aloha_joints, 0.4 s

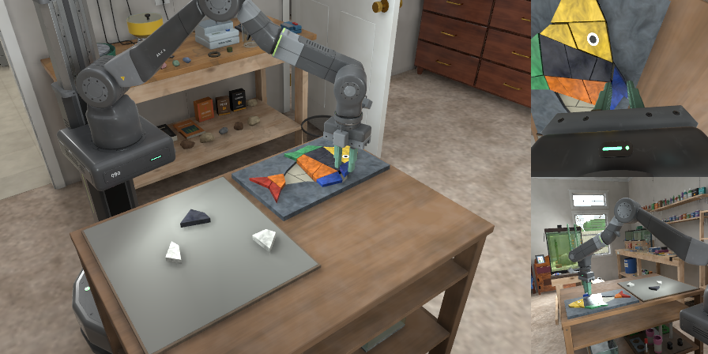R joints -39 64 49 0 67 114, 628 379 50, 0 0 -100, 96 26 0, 27. Torso joints 483. Base. Camera 1300 -426 719, -65 52 -56, 64 77 -3
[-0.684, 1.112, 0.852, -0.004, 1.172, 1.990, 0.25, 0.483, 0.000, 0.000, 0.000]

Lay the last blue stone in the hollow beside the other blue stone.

[-0.686, 1.112, 0.865, -0.004, 1.159, 1.991, 0.00, 0.483, 0.000, 0.000, 0.000]
